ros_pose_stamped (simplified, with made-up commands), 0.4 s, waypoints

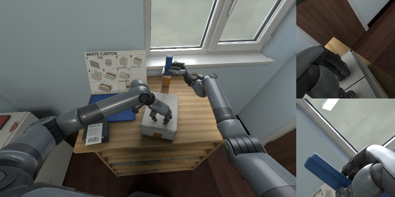R 753 -11 266, 4 100 1, 97 -4 22, 16, tips 17 29 123, 25 62 124, 6 61 124, -14 61 121. L 485 10 120, 0 -1 -100, 3 100 -1, 31, tips 17 -27 122, 26 -74 124, 6 -75 124, -15 -78 121. Base. Camera 128 13 681, 66 11 -74, 16 -99 0
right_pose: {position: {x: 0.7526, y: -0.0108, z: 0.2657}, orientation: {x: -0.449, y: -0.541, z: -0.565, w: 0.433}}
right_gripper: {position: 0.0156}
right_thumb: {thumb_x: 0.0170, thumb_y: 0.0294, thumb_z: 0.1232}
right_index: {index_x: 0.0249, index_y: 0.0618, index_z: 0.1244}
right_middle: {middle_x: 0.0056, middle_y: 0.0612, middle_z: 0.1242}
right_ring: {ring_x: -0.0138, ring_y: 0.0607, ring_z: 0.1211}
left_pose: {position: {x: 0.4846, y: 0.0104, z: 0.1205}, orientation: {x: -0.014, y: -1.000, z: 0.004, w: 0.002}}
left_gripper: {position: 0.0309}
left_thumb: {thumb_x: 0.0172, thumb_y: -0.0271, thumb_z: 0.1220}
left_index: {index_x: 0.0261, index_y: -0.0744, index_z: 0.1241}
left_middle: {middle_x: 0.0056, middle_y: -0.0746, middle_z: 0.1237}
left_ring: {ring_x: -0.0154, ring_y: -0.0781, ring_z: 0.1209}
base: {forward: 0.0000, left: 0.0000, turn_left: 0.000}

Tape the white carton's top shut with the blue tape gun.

right_pose: {position: {x: 0.7512, y: -0.0102, z: 0.2660}, orientation: {x: -0.447, y: -0.542, z: -0.566, w: 0.432}}
right_gripper: {position: 0.0010}
right_thumb: {thumb_x: 0.0196, thumb_y: 0.0617, thumb_z: 0.1093}
right_index: {index_x: 0.0238, index_y: 0.0437, index_z: 0.1176}
right_middle: {middle_x: 0.0056, middle_y: 0.0494, middle_z: 0.1187}
right_ring: {ring_x: -0.0139, ring_y: 0.0576, ring_z: 0.1201}
left_pose: {position: {x: 0.4839, y: 0.0115, z: 0.1163}, orientation: {x: -0.014, y: -1.000, z: 0.002, w: 0.003}}
left_gripper: {position: 0.0415}
left_thumb: {thumb_x: 0.0173, thumb_y: -0.0182, thumb_z: 0.1233}
left_index: {index_x: 0.0260, index_y: -0.0755, index_z: 0.1240}
left_middle: {middle_x: 0.0056, middle_y: -0.0768, middle_z: 0.1239}
left_ring: {ring_x: -0.0158, ring_y: -0.0794, ring_z: 0.1209}
base: {forward: 0.0005, left: 0.0000, turn_left: 0.000}
